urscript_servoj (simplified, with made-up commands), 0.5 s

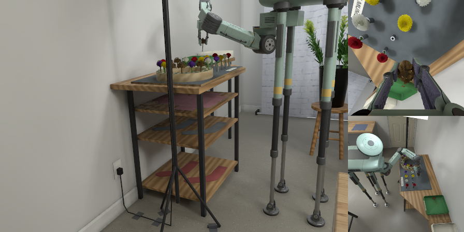R joints -54 110 63 109 -115 -91 -13, 669 -95 1046, 18 -22 -96, 77 63 0, 31. Torso joints 606. Base. Camera -249 1802 1130, 51 -81 -28, -85 -52 -6
servoj([-0.9388, 1.9143, 1.1055, 1.8971, -2.0030, -1.5879, -0.2208])
rq_move(190)
set_torso([0.606])
set_base([0.000, 0.000, 0.0000])

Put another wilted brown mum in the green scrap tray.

servoj([-0.5815, 1.9070, 1.2040, 1.7124, -1.7711, -1.5434, -0.5502])
rq_move(192)
